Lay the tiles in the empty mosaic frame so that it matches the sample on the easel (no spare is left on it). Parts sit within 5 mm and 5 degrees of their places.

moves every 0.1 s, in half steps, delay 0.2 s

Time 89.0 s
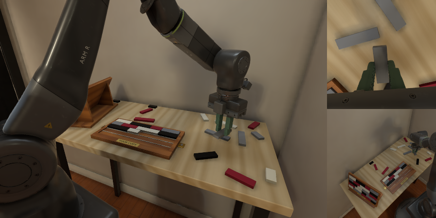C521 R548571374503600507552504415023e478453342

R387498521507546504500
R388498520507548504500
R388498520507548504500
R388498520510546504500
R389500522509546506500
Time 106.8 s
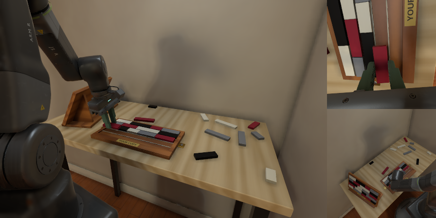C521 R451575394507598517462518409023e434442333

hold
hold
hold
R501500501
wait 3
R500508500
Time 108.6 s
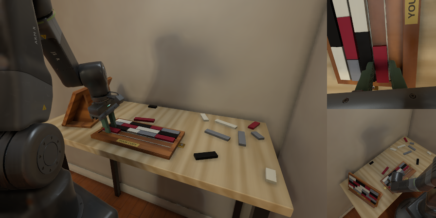C521 R450580394507598517462518409035e433443339

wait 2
R503480500499494499500
R513460504499486499500
R544456512496470496500
R577462525494456494500
R595478534491450494500
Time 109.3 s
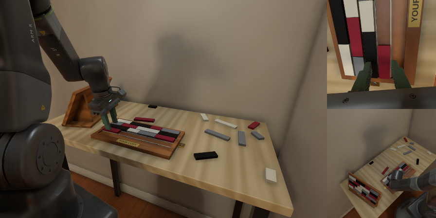C521 R454573395507598516473517405035e435441333

R601492534491448494500
R602498536493446493500
R602500533493446493500
R602500533493448493500
R604500534494448494500
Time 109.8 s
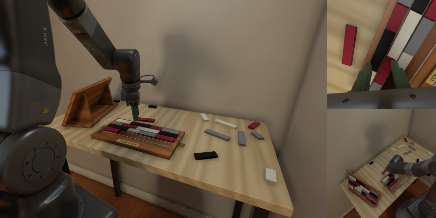C521 R477570404504599513517512402035e443444340

R601500534493448496500
R601500534493446496500
R601500534494446494500
R601500531496448496500
R599500533494448497500
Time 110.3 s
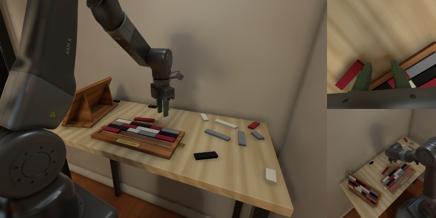C521 R505570413502600508562505421035e457450353

R599498533494446497500
R599498533494446497500
R599498533496448499500
R599502533496448499500
R595506531496448499500
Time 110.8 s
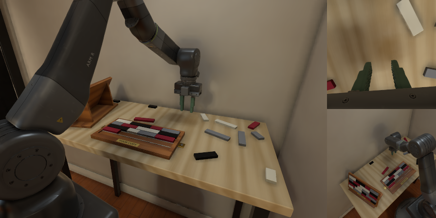C521 R532570422501600504592501460035e473461365

R578514526497454500500
R557522519497464500500
R530524510499476499500
R509520503499486499500
R499510499
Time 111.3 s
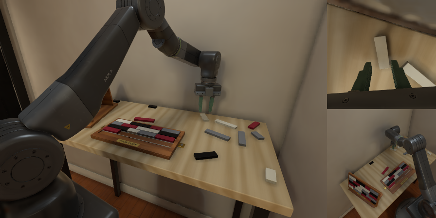C521 R553575429499600500600501501035e488478375

hold
hold
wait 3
R496496499
hold
hold
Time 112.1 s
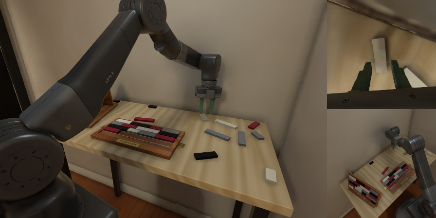C521 R553577429500600500600500503035e489479375

hold
R497518497
R496532496
R497530497
R497516497
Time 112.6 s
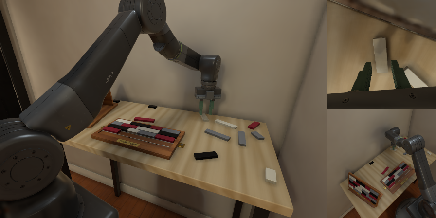C521 R553579429500600500600500503035e489479376

hold
R499500499
R499500499501500499479
hold
hold
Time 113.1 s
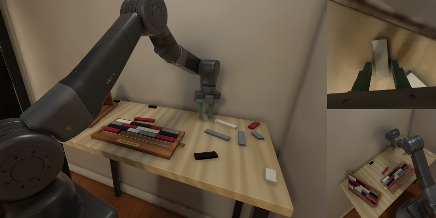C521 R553582429500600500600500503035e489481376

hold
hold
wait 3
R496480499500506500500
R490458496501516501500
R464442485503534500500
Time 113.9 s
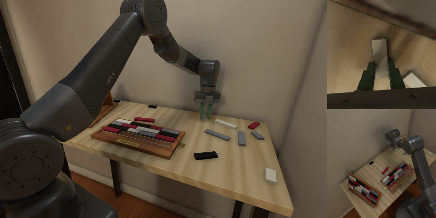C521 R553583429500600500600500503023e489480376

R437444470504550499500
R415460459506556500500
R405480454506558500500
R402494454504558501500
R403498453506558503500
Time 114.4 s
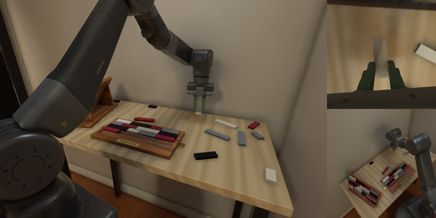C521 R541571423501600504595500470023e479467368

R403498453506560503500
R403498453506560503500
R402498454506558503500
R403498453507558504500
R403498453507558504500
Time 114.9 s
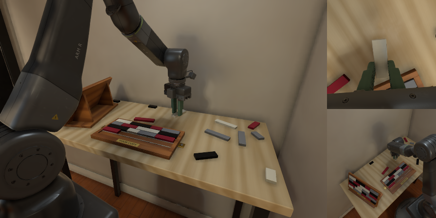C521 R512571410503600508561504421023e460451353

R403498453509558506500
R402498454509558506500
R403498453509558506500
R403500453507558507500
R408504454509558508500
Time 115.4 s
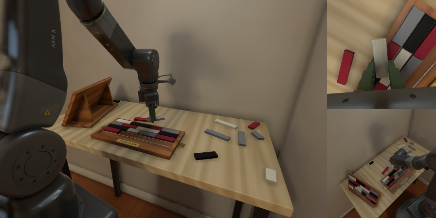C521 R489570399505599513517511402023e448444341

R420510461507550507500
R439516471506540506500
R467520485504526504500
R489522494504516504500
hold
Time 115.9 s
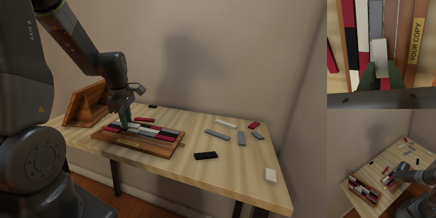C521 R466573388508598516467518407023e438441330

R500504500
R500500500500502500500
hold
hold
hold
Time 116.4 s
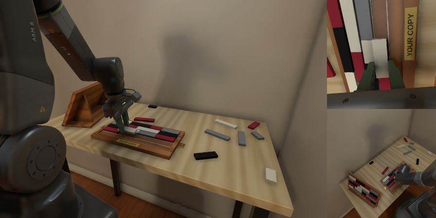C521 R465576388507598517462519410023e439441332

hold
hold
R503500500
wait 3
R497508500
R497516500
R497518500
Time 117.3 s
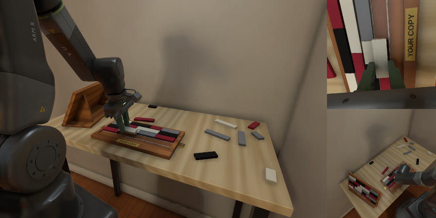C521 R466576388507598517462519409023e439441333

R499514499
R496508499
R493504499500500500512
hold
hold
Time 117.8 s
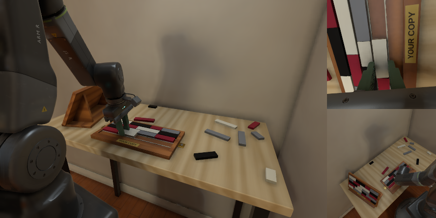C521 R465580388507598517462519409023e439442336

hold
hold
hold
hold
hold
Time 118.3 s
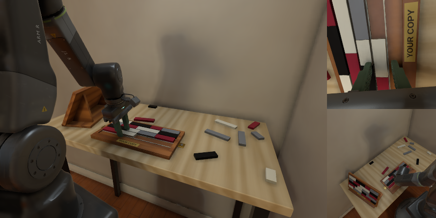C521 R464580388507598517462518409035e439442337

R501480501499494499500
R503462511500486497525
R512456542499470496500
R521464573496456493500
R527478593496450490500
R528490597497450492500
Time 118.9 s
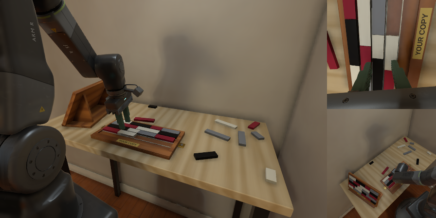C521 R466572394507598517477518404035e439441332

R528498600497450492500
R528500600498448490500
R528498600498448490500
R528498597497450492500
R528500597497450492500
